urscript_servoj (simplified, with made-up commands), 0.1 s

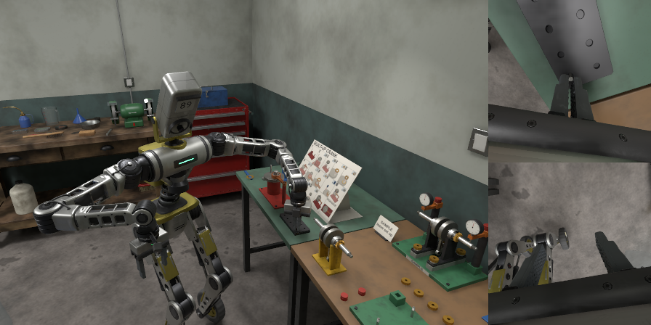R joints 62 80 -62 127 -93 93 -134, 330 -321 132, 0 0 -100, 0 -100 0, 70. L joints 73 56 -86 93 -100 80 153, 462 304 33, 0 0 -100, 90 43 0, 5. Torso joints 376. Base. Camera 1132 -723 850, -64 67 -39, 73 69 -2
right: servoj([1.0750, 1.4024, -1.0742, 2.2188, -1.6291, 1.6214, -2.3458])
right: rq_move(93)
left: servoj([1.2686, 0.9792, -1.5090, 1.6154, -1.7512, 1.3894, 2.6647])
left: rq_move(242)
set_torso([0.376])
set_base([0.000, 0.000, 0.0000])

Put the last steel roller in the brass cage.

left: rq_move(241)
set_base([0.000, 0.000, -0.0001])
